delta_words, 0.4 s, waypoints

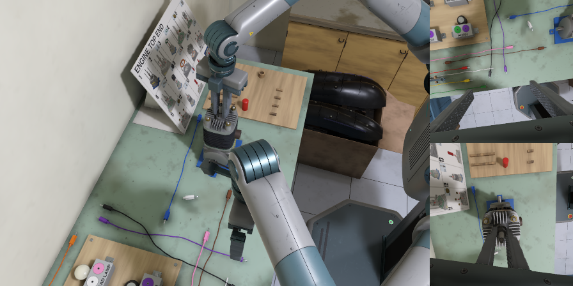R 20 879 735, 0 100 0, 87 0 -49, 19. L 67 824 357, 0 100 0, 28 0 96, 128. Base. Camera 1924, 0 82 58, 100 0 0

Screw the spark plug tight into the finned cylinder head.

R right 1 cw 2 close 19 L right 0 tipaway 0 B500500500
